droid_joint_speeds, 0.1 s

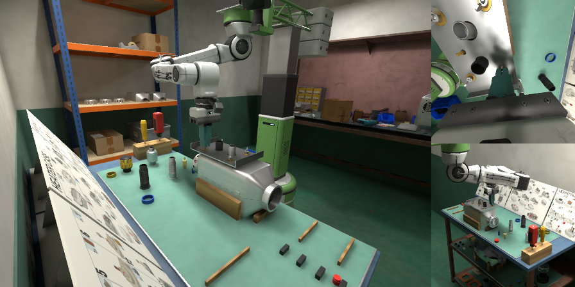R joints 26 74 -96 103 -107 88 -9, 706 209 193, 0 0 -100, 100 -6 0, 2. Torso joints 507. Base. Camera 1144 732 407, -65 -70 -30, -74 68 2

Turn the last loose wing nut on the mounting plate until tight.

[0.03, -0.21, 0.19, 0.02, -0.17, 0.23, 1.96, 0.81, -0.001, 0.000, 0.000, 0.00]
